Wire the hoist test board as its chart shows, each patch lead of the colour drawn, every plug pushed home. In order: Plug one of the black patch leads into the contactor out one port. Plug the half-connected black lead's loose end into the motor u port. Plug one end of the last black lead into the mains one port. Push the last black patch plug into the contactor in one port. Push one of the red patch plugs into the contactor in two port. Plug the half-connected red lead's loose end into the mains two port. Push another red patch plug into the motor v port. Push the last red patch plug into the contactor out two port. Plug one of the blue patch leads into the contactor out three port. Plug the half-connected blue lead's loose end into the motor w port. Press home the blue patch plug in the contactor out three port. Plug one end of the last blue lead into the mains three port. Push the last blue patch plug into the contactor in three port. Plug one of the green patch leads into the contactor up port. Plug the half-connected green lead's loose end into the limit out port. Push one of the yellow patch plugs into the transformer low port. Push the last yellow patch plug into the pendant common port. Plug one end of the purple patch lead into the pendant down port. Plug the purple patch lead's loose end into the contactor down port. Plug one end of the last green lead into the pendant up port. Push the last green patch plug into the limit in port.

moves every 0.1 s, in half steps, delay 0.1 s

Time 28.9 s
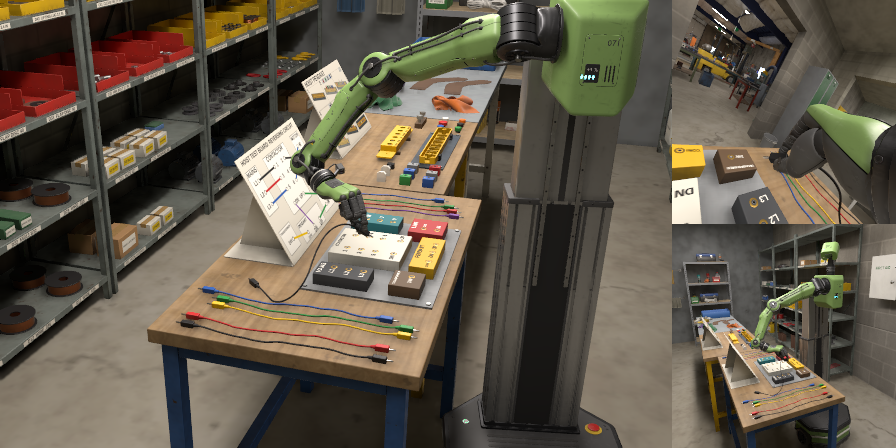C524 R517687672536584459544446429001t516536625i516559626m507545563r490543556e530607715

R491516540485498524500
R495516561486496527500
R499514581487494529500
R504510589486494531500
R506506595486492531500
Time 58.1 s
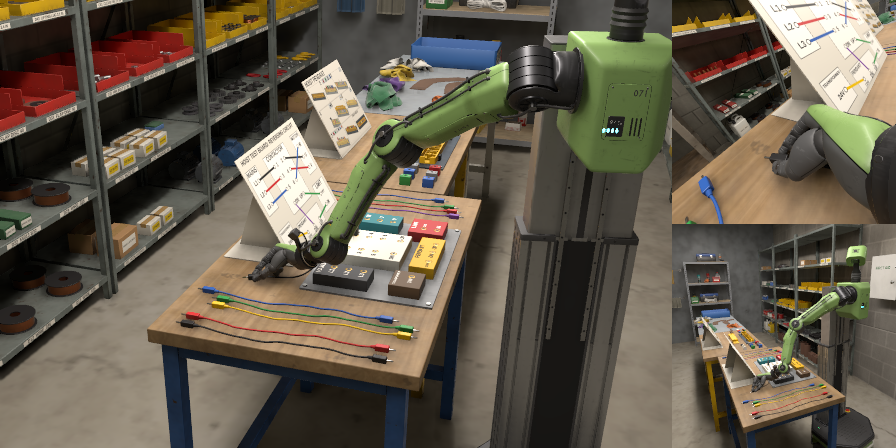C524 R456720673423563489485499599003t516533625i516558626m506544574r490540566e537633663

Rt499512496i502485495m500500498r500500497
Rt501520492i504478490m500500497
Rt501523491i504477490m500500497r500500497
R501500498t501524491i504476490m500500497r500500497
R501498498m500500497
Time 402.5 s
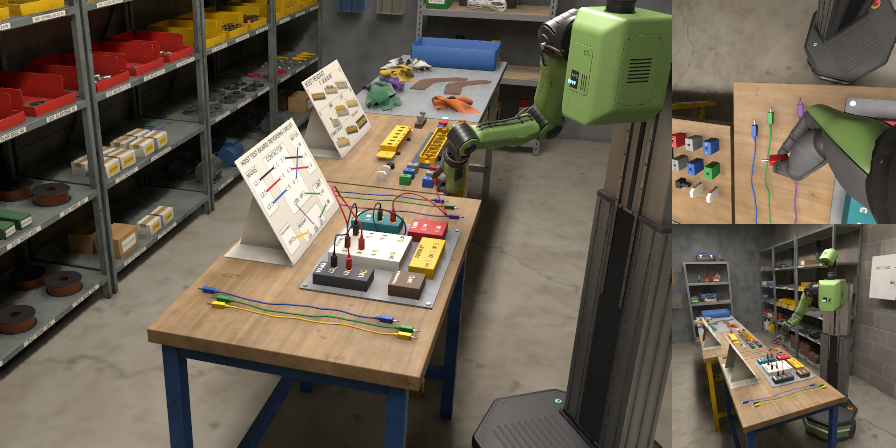C524 R576696780449541576544588482003t515533625i516556627m507545563r490543556e648651781

hold
R503500492496504502500
R506502483493508507500
R507502473489510511500
R508504463484512516500
R504506453480514519500
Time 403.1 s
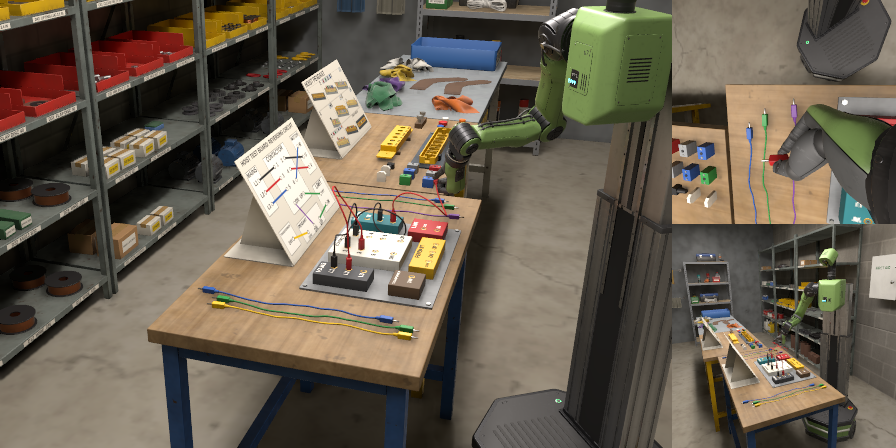C524 R577697776451542576537589475003t515533625i516556627m507545563r490543556e650652778

R502506447476514519500
R499504442474514521500
R497500440474512521500
R495498440474512521500
R495496440472514519500
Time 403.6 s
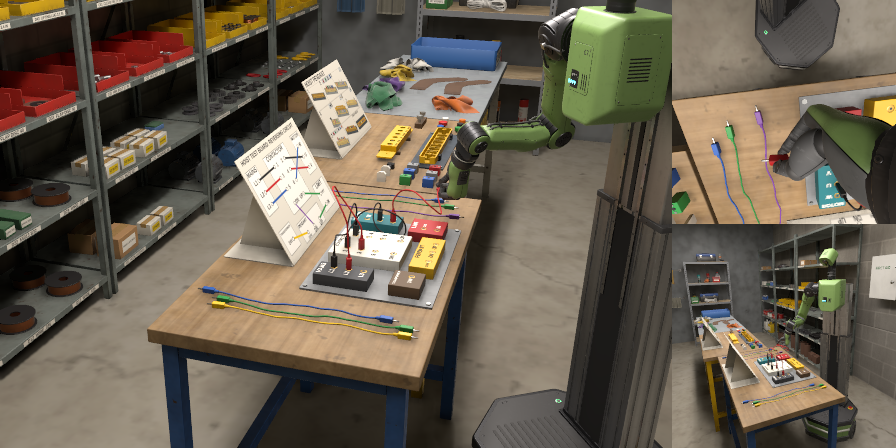C524 R577698761452549572516586452003t515533625i516556627m507545563r490543556e655656771

R493494440472514519500
R491490441472512521500
R491486441472512521500
R491484441470514520500
R489482443470514520500
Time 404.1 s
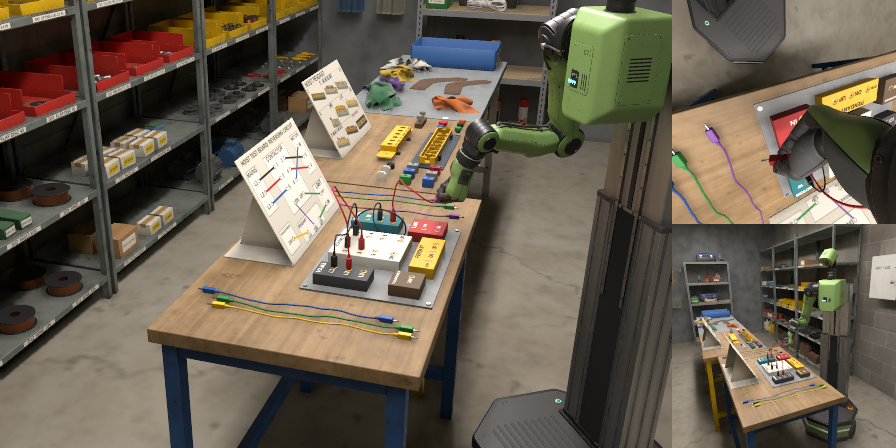C524 R574695746450558565494572431003t515533625i516556627m507545563r490543556e659659763

R487480445472512519500
R486478449472512519500
R484478452470514520500
R480478454470514518500
R479476456472514517500
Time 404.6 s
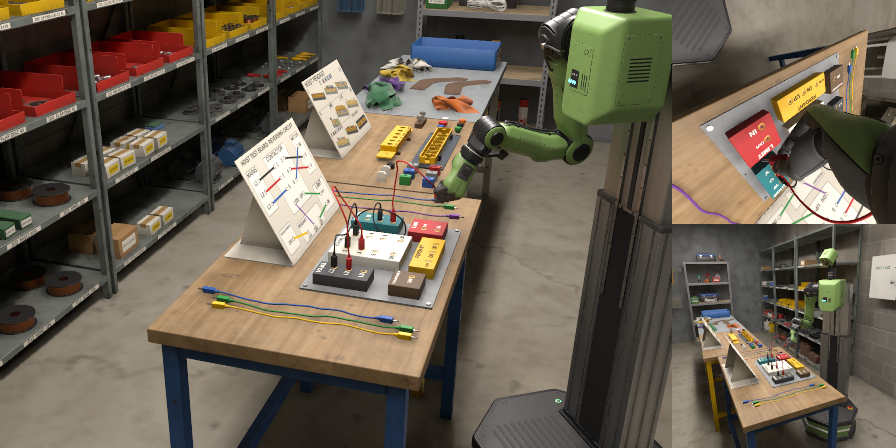C524 R570690732447565555473549417003t515533625i516556627m507545563r490543556e663661755

R475476459472514517500
R471478461472514517500
R467480464472514517500
R464482466472514517500
R458486469472514517500
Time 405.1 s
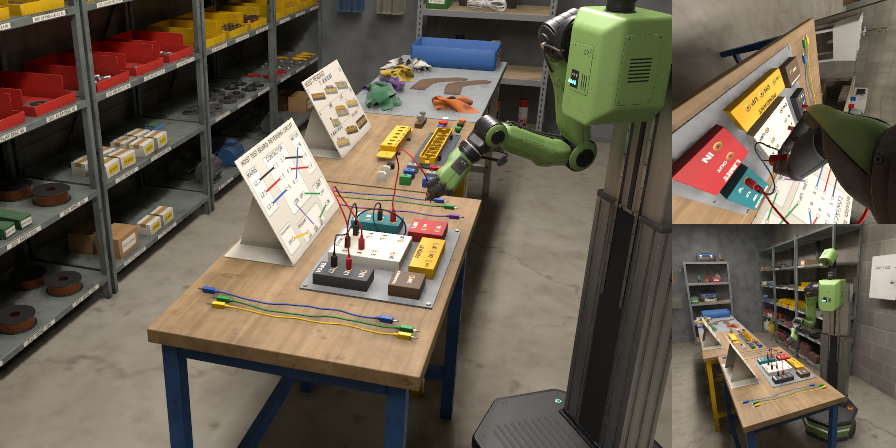C524 R563684722444569545456522413003t515533625i516556627m507545563r490543556e662663748

R452490473472514517500
R443496477474512517500
R435504482476512517500
R430508486476510515500
R428512489478510515500t501517495i503482494
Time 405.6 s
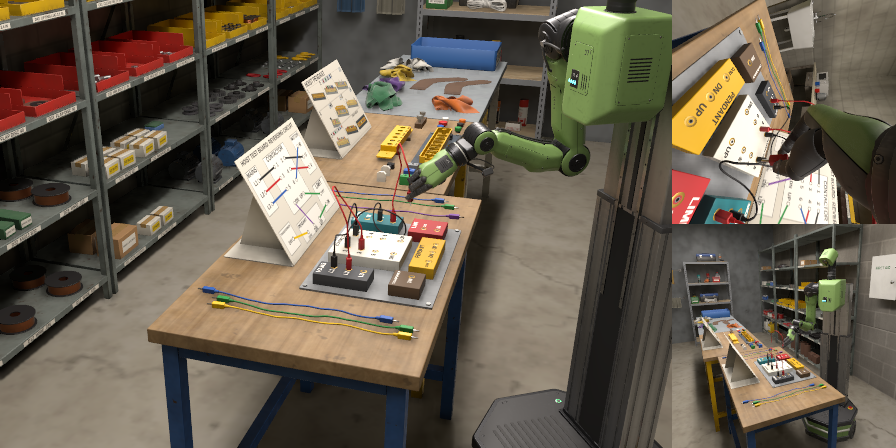C524 R548683715438570536445493417003t515533625i516555627m507545563r490543556e654666746

R433516494481508512500t501519494i503480492
R441520499485508510500t502522493i504478491
R454528504490506503500t502524492i501476490
R465534508t505525491i495479490
R477540509500502498500t507523492
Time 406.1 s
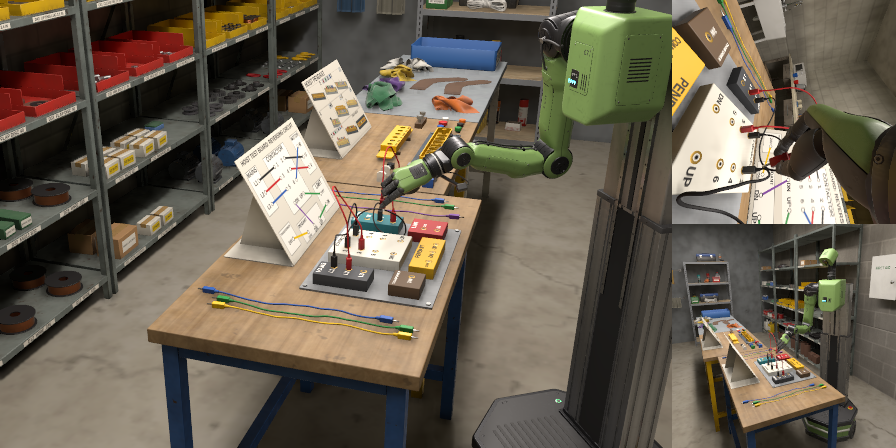C524 R532689715435570531440478423001t510533625i518554626m507545563r490543556e644667746

R485544508502502498500t506517495i501484494r500500499
R491540507502500498500t507515496i501486495
R495536505502500498500
R498530502t506515496
R500522500
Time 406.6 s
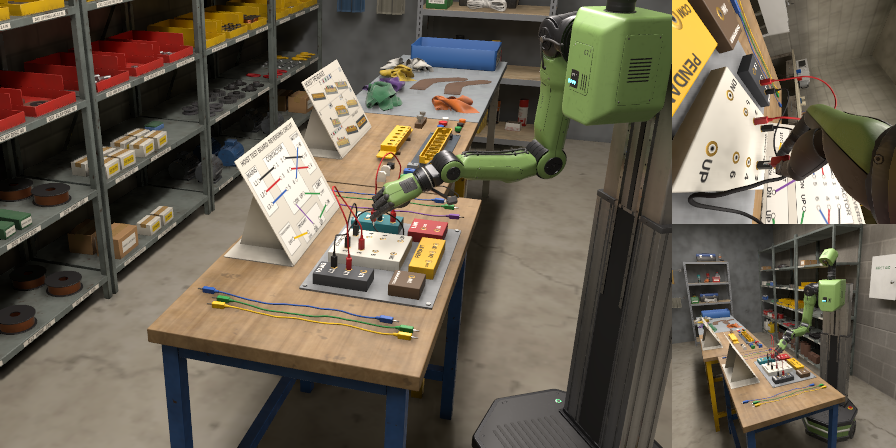C524 R529700717437571532439480423002t511532625i517554626m507545563r490543555e641667745

R502512500
hold
hold
hold
hold
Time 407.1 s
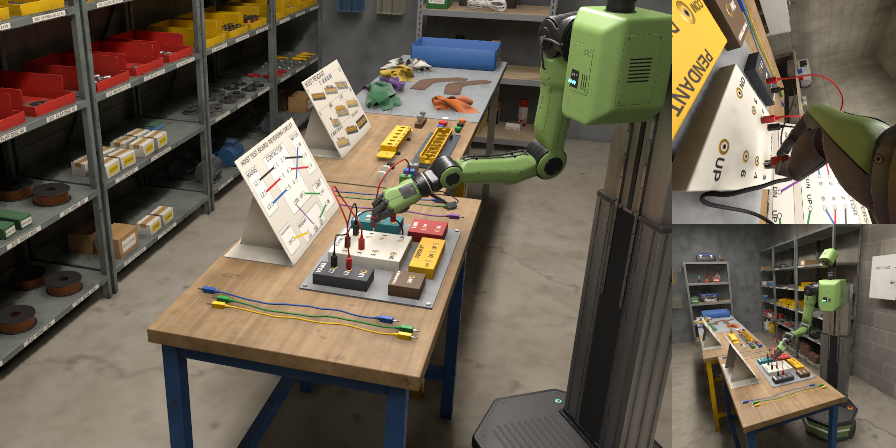C524 R529702717437571532439480423002t511532625i517554626m507545563r490543555e642667745

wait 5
R498502500
R498502500498500502500
hold
hold
R500500498
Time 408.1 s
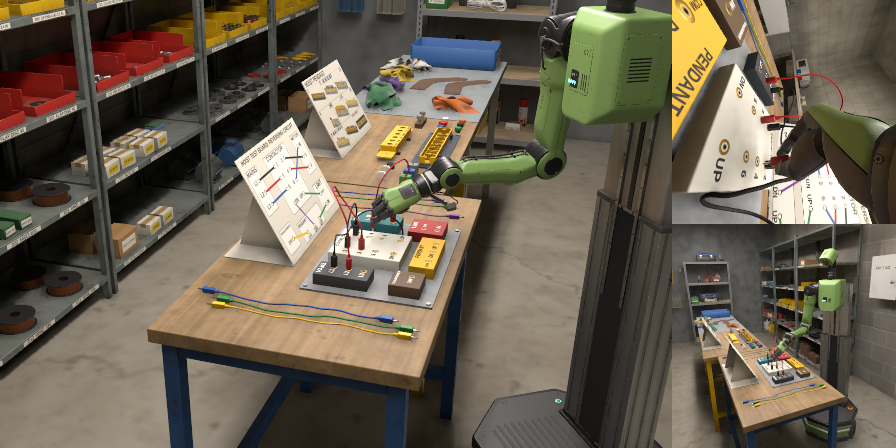C524 R529702717436570531439479424002t511532625i517554626m507545563r490543555e642667745

R500502498500500502500
R500502498498500502500
R500502500498500502500
hold
R500502500500500502500
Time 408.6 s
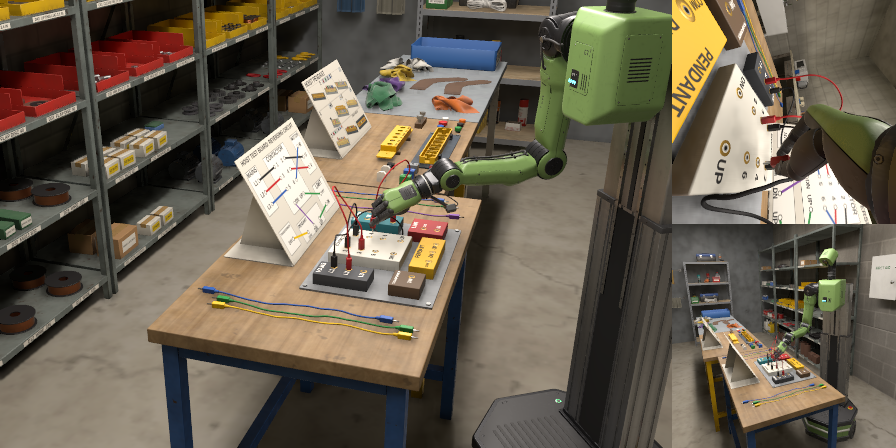C524 R528702716435570531439477424002t511532625i517554626m507545563r490543555e642667745

R500502498498500502500
R500502498498500502500
hold
R500502500500500502500
R500502500498500502500
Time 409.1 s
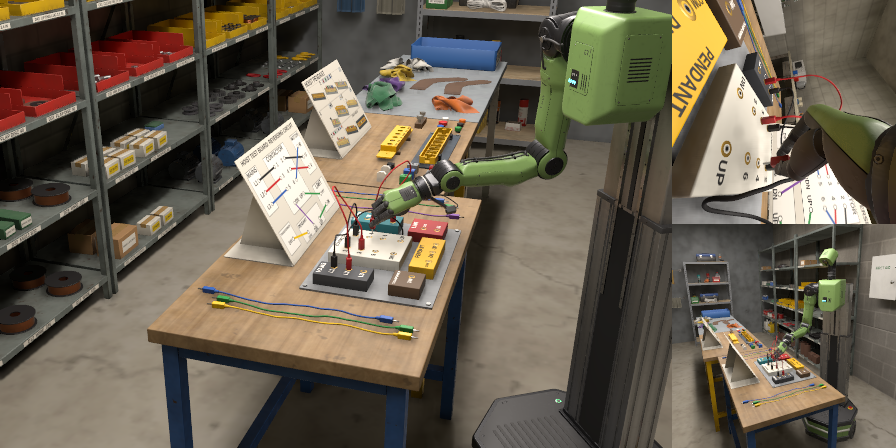C524 R528703716434569530440476424002t511532625i517554626m507545563r490543555e642667745

R500502500498500502500
hold
R500500498
R500500498500500502500
hold
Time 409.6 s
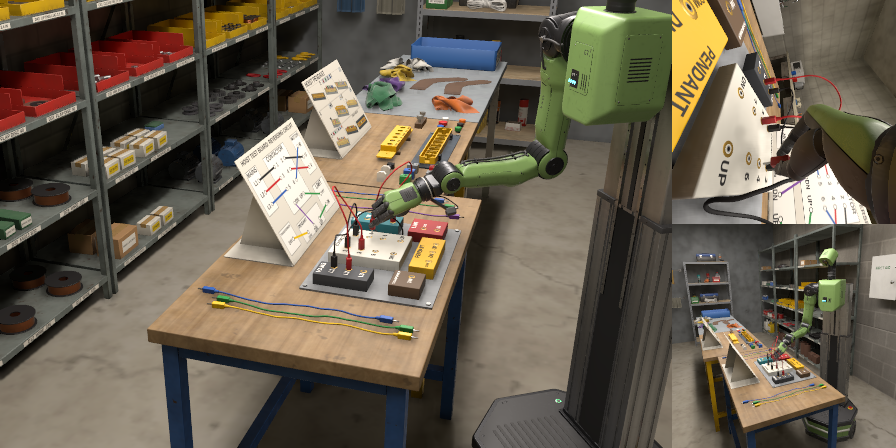C524 R528703716433568529441474424002t511532625i517554626m507545563r490543555e642667745

hold
R500500500
R500500500498500502500
hold
hold
hold
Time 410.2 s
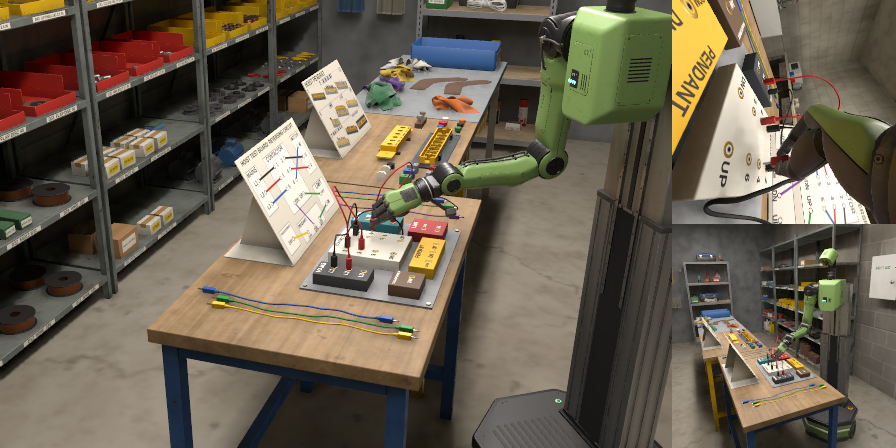C524 R528703716432568529441473424002t511532625i517554626m507545563r490543555e643667745

hold
R498504500498500500500
R494506501496502500500
R494506501496502500500
R496506500
R496506500
R496504500
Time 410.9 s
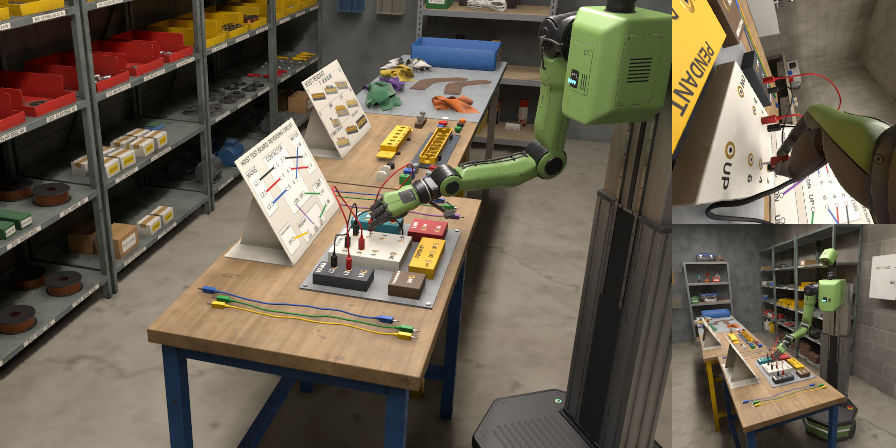C524 R527705716432568528440471425002t511532625i517554626m507545563r490543555e641667745

R496504500
R498504500
hold
R500502498
R502504498
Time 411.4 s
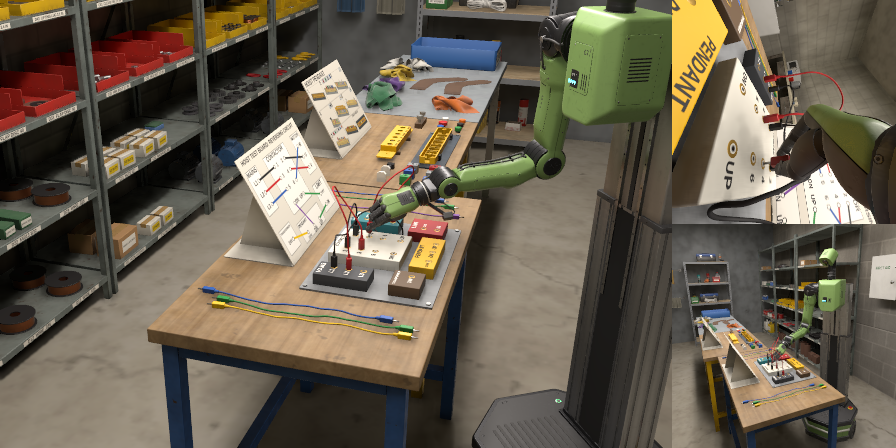C524 R526706716432568528440471425002t511532625i517554626m507545563r490543555e641667745

R502504500
hold
R500502500
hold
hold
hold
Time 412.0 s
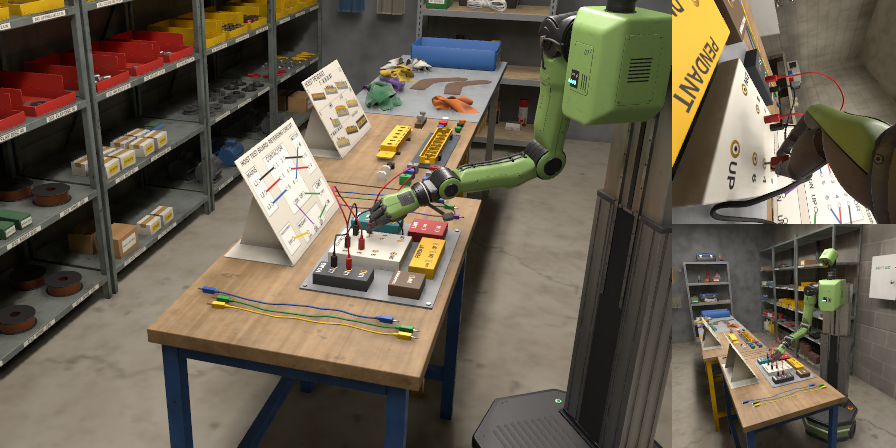C524 R527706716432568528440471425002t511532625i517554626m507545563r490543555e641667744

R498506500t505519494i502483493r500500501
R496510502502500500500t505520494i502482493
R498512502502500498500t506522493i503480492
R500514502502500498500t507524492i504476490
R502514502t507527490i505473488
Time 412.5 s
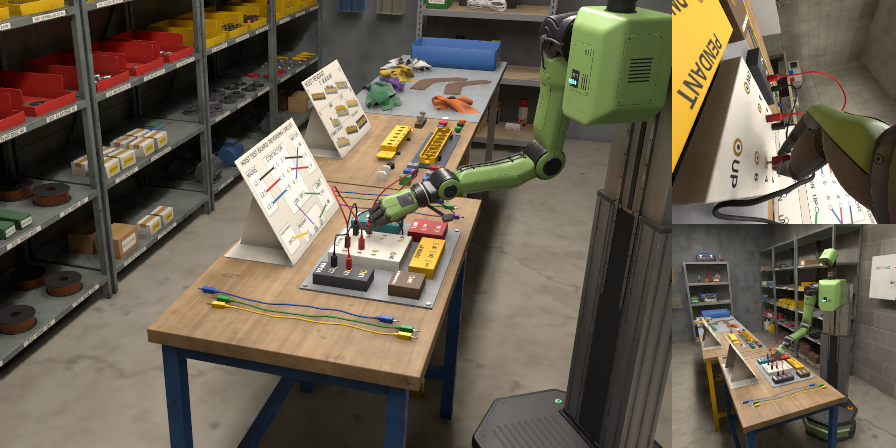C524 R526708716433568528440472425002t510533625i516554626m507545563r490543556e640667744

R502514502500500498500t508530488i506470485
Rt509533486i507467483
Rt509536484i507465481
R500510504
hold
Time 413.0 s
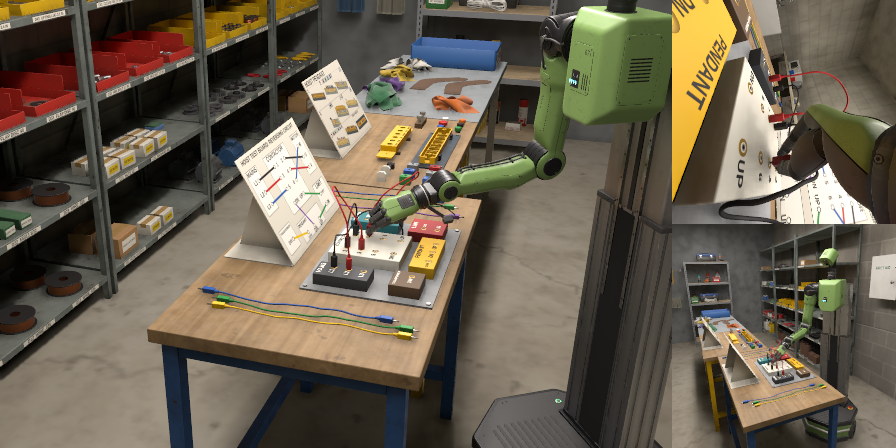C524 R527708716433568528440472425000t508535624i516554626m507545563r490543556e641667744

hold
hold
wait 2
R500506504
R501504506
R503508506
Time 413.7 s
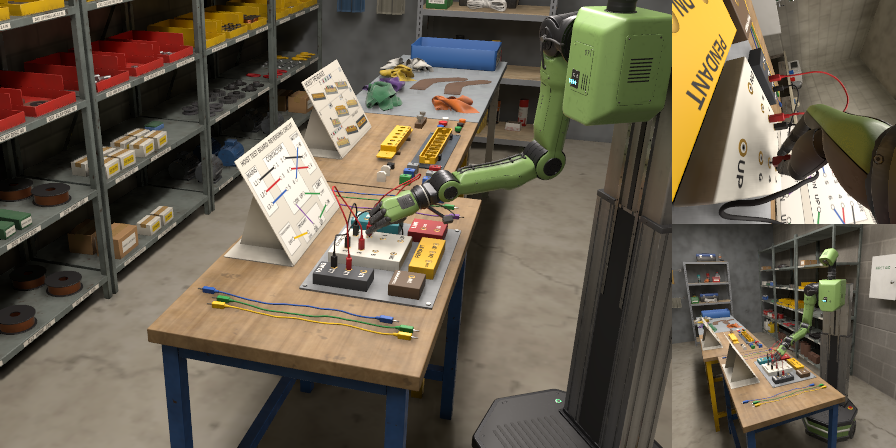C524 R527708716433568528440472425000t508535624i516554626m507545563r490543556e641667744

R505514505502500498500
R507518505
R507522507502500496500
R505522507
R503522508
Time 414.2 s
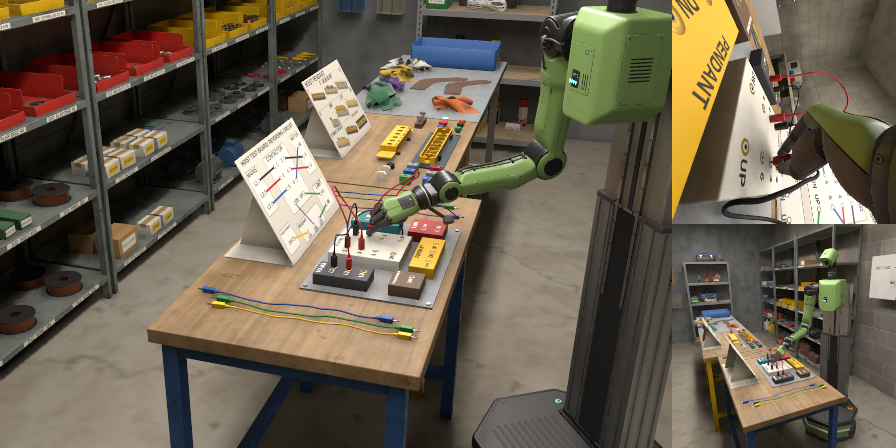C524 R527709716432568528440472425000t507536624i516555627m507545563r490543556e641667744

R503522508
hold
hold
hold
hold
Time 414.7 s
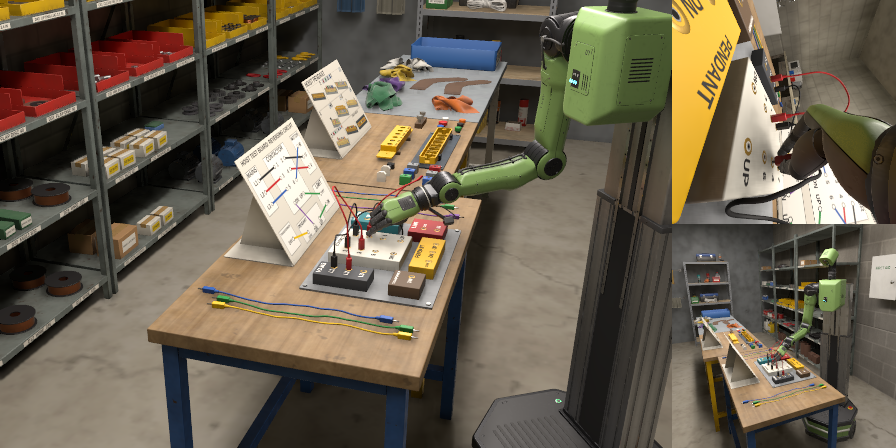C524 R527709716432568528440472425000t506537623i516555627m507545563r490543556e641667744

R499508506
R496500502500500500500t512532486i507464481
R496500502t511523491i505474488m500499503r500499502
Rt509505498i501495496m500499506r500499505
Rt508493501i498510499m500498508r500497507
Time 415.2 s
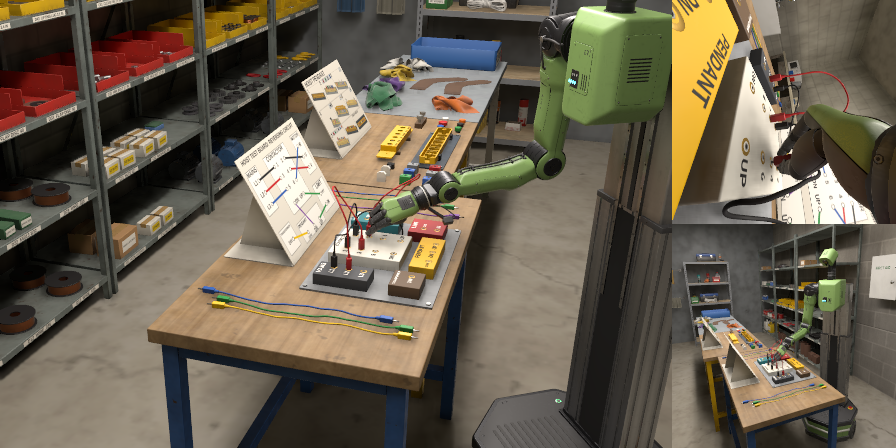C524 R527709716432568528440471425000t508535624i516555626m507544565r490542558e641667744

Rt508492500i498513499m500500506r500498507
R498500500t507492500i498512499m499501504r500499505
Rt503495500i500506500m499500502r500500503
Rt500499500i500501500m500500502
Ri500499501
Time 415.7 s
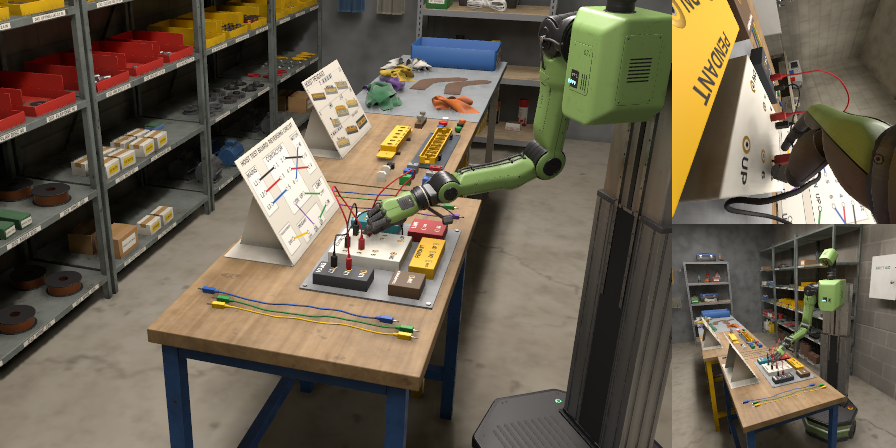C524 R527709717432568528440472425014t516527624i515568625m506544573r490540566e641667744

Rm500500502
R500500500502500500500
R500500500504500498500
hold
R500498498504500498500
hold
